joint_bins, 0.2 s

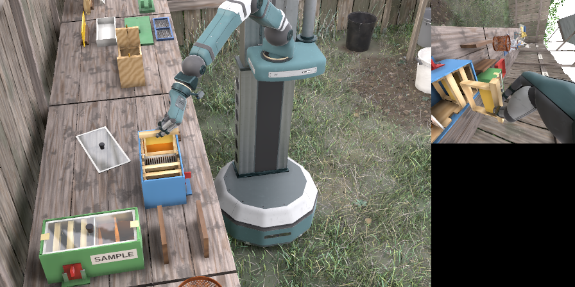R joints 44 42 71 12 -59, 603 -546 252, -1 -70 -71, 100 -1 0, 3, tips 15 34 124, 16 59 125, 7 45 62. Torso joints 644. Base. Camera 1910 -584 1222, -77 13 -62, 18 98 -1

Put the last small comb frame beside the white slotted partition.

128 129 127 129 128 0 128 128 128 128 128 128 128 128 128 128 99 128 128
